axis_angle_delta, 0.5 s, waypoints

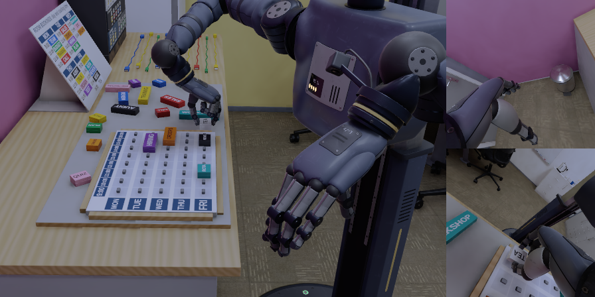R 213 -371 72, -1 -1 -100, -90 43 0, 15, tips 15 26 124, 15 68 125, 6 44 65, -10 41 57, -22 41 53. L 441 360 276, 0 0 -100, -100 0 0, 96, tips 15 12 123, 21 -106 124, 4 -106 125, -13 -107 122, -28 -104 102. Base. Camera 790 743 638, -44 -77 -46, -88 48 3

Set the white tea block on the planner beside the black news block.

right position: 0.3 0.4 -0.3; rotation: 0.32 -0.03 -0.95 1.8; gripper: 0.1; thumb: 0.1 1.2 -0.3; index: 0.2 -1.2 -0.3; middle: 0.0 0.1 -0.2; ring: -0.1 0.2 -0.2; little: 0.0 0.1 -0.2
left position: -0.1 0.0 0.0; rotation: -0.16 -0.91 0.39 0.1
base: 0.0 0.0 0.0
